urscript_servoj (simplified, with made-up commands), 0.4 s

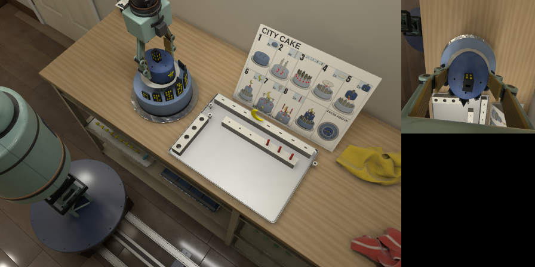R joints 27 31 132 0 17 -111, 520 -253 189, 0 0 -100, 99 -10 0, 100. Torso joints 220. Base. Camera 18 -824 1044, 37 30 -88, 58 -81 -3
servoj([0.4759, 0.5352, 2.3063, -0.0048, 0.3014, -1.9383])
rq_move(110)
set_torso([0.220])
set_base([0.000, 0.000, 0.0000])

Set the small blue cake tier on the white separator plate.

rq_move(59)
set_base([0.000, 0.000, -0.0001])
